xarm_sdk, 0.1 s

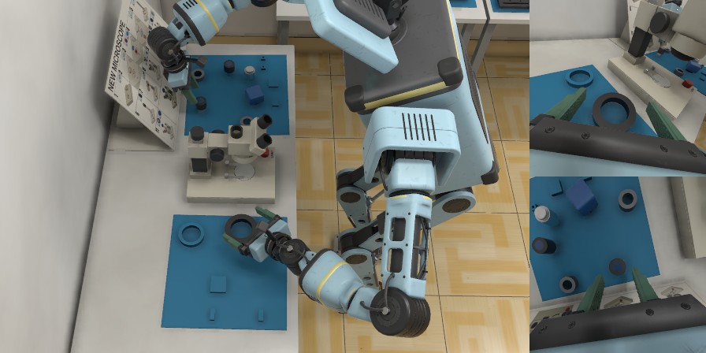R 581 -188 84, -31 0 -95, 1 100 0, 49. L 423 238 63, 65 -65 -41, -71 -71 0, 106. Base. Camera 370 1084 1585, 0 -55 -84, -100 -1 1
right.set_servo_cartesian([580.6, -188.4, 83.9, 179.8, -17.9, 179.7])
right.set_gripper_position(379)
left.set_servo_cartesian([423.3, 237.5, 63.2, 179.9, -66.1, -45.0])
left.set_gripper_position(818)
base.move(0.0, 0.0, 0.0)

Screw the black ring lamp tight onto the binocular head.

right.set_servo_cartesian([580.7, -188.6, 84.0, 179.9, -17.9, 179.6])
left.set_servo_cartesian([423.2, 236.3, 60.1, 179.9, -66.1, -45.0])
base.move(0.0, 0.1, 0.0)
